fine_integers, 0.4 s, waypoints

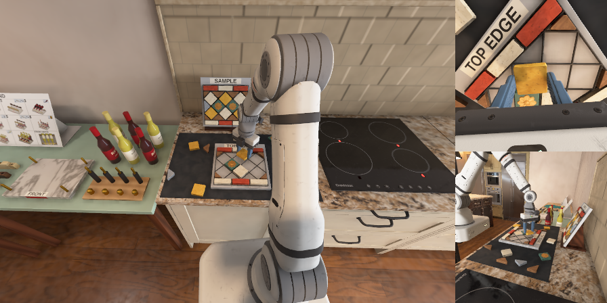R 546 23 975, 0 0 -100, -72 -70 0, 49. Base. Camera 2 144 1603, 66 -5 -75, -8 -100 0
54619,2310,97473,-28932,12200,26,4907,0,0,0

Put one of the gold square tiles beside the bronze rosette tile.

54431,3850,97119,-28314,13574,27,3909,-3,0,0
